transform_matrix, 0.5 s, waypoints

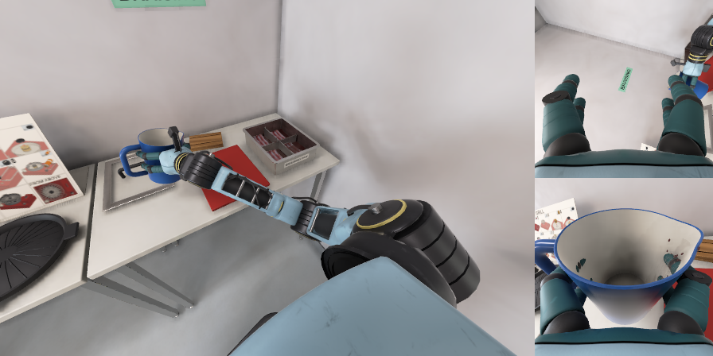R 640 -93 195, 95 18 -26, 12 -96 -23, 101, tips 18 -57 131, 19 60 130, -19 59 131, -19 -56 132. L 411 204 455, 42 -88 22, -9 -29 -95, 112, tips 19 66 131, 19 -66 131, -19 -66 131, -19 66 131. Base. Camera 115 -52 535, 52 -45 -72, -65 -76 0
right matrix: 0.296 0.123 0.947 0.640 -0.189 -0.965 0.184 -0.093 0.936 -0.234 -0.262 0.195; gripper: 0.101; thumb: 0.018 -0.057 0.131; index: 0.019 0.060 0.130; middle: -0.019 0.059 0.131; ring: -0.019 -0.056 0.132
left matrix: -0.904 -0.095 0.417 0.411 -0.376 -0.286 -0.881 0.204 0.202 -0.954 0.222 0.455; gripper: 0.112; thumb: 0.019 0.066 0.131; index: 0.019 -0.066 0.131; middle: -0.019 -0.066 0.131; ring: -0.019 0.066 0.131
base: 0.000 0.000 0.000

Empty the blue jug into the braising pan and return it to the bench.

right matrix: 0.300 0.226 0.927 0.642 0.056 -0.974 0.220 0.025 0.952 -0.014 -0.305 0.167; gripper: 0.086; thumb: 0.018 -0.029 0.133; index: 0.019 0.012 0.129; middle: -0.019 0.013 0.129; ring: -0.019 -0.012 0.129
left matrix: -0.904 -0.094 0.416 0.411 -0.376 -0.286 -0.882 0.205 0.202 -0.954 0.223 0.455
